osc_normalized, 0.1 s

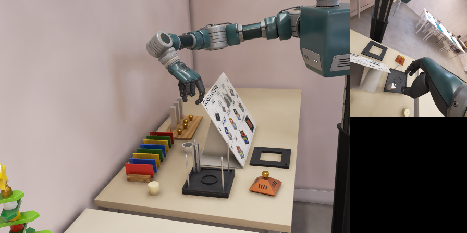R 529 -9 294, -1 -2 -100, -77 63 0, 38, tips 14 20 124, 24 73 125, 6 73 125, -10 40 66, -22 39 60. Base. Camera 676 1216 714, -6 -93 -36, -99 10 -9

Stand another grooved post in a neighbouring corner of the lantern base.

[0.004, -0.064, 0.079, 0.007, -0.001, -0.075, 0.21, 0.000, 0.000, 0.000, 0.000, 0.000, 0.000, 0.000, 0.000, 0.000, 0.000, 0.000, 0.000, 0.000, 0.000, 0.000, 0.000, 0.000, 0.000]
